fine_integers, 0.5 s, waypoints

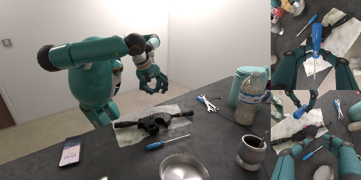R 485 -391 211, 21 43 -88, 95 11 28, 34, tips 0 -26 146, 12 26 146, -12 25 147. L 444 -257 146, 23 -58 -78, -92 14 -37, 15, tips 0 17 146, 12 -16 147, -12 -16 147. Camera 582 -973 493, -28 86 -42, 96 28 -8
48453,-39059,21082,-18850,-22502,-7291,3387,0,-2576,14585,1151,2562,14630,-1151,2482,14668,44445,-25747,14595,17023,-22334,9394,1524,0,1662,14554,1152,-1585,14650,-1152,-1557,14699

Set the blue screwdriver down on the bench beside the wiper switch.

50746,-42331,17928,-21111,-22322,-3737,3380,0,-2573,14591,1151,2538,14628,-1151,2471,14674,41801,-26675,12557,15929,-25150,5693,23,0,538,14102,1151,-896,14406,-1151,-723,14344
